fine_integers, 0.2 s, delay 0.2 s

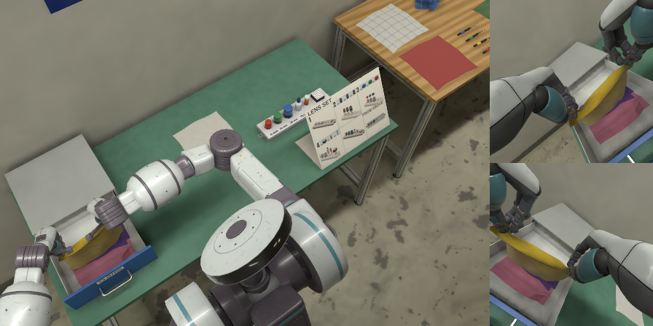R 636 270 260, 0 0 -100, 99 13 0, 0, tips 23 62 150, 30 80 154, 6 55 152. L 639 454 259, 1 0 -100, -98 19 -1, 0, tips 20 -47 154, 30 -63 155, 6 -59 154. Base. Camera -260 201 1742, 46 -27 -85, -57 -82 -5
63608,27032,26005,20727,23597,34,0,2348,6210,15010,2953,8002,15356,609,5529,15172,63859,45383,25867,-19976,24151,-12,0,2029,-4671,15446,3039,-6336,15510,566,-5890,15379,0,0,0

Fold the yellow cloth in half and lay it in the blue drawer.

62314,26979,24036,21075,23253,-49,0,2281,6988,14685,2930,7439,15181,623,5461,15111,63553,45353,23831,-19601,24559,41,0,2304,-7051,14590,2876,-4923,14986,653,-5507,15183,3,-17,-1
